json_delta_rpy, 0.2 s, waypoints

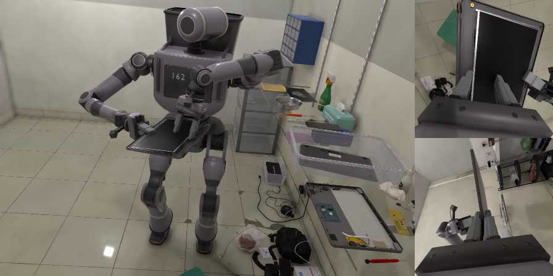R 484 -61 112, 61 79 11, 2 12 -99, 10. L 505 66 149, 13 -19 -97, -26 -95 15, 50. Camera 1502 262 645, -89 -10 -45, -16 98 9

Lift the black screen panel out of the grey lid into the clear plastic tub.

{"right": {"position": {"x": 0.0, "y": 5.6, "z": 1.0}, "rotation": {"roll": 0.4, "pitch": 0.0, "yaw": 0.4}, "grip": 0.00}, "left": {"position": {"x": -3.1, "y": -5.9, "z": 1.8}, "rotation": {"roll": -3.2, "pitch": -1.6, "yaw": -0.5}, "grip": 0.51}}
